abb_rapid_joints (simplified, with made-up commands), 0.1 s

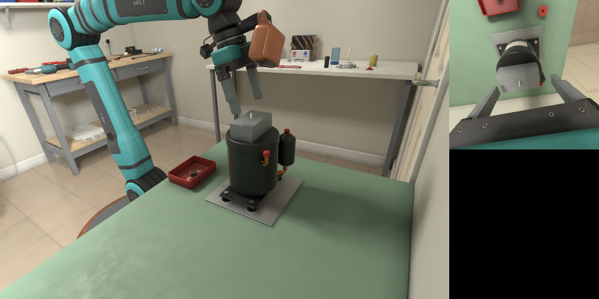R joints 19 -21 111 -1 73 -2, 481 -145 236, 26 -10 -96, 30 96 -2, 106. Camera 572 -703 407, -24 86 -46, 97 23 -7
MoveAbsJ [18.9,-20.8,111.5,-0.5,72.9,-1.7], v10, fine, tool0;
g_MoveTo 106.0;

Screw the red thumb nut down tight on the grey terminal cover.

MoveAbsJ [13.6,-24.9,114.5,-0.2,73.9,-9.3], v300, fine, tool0;
g_MoveTo 88.0;
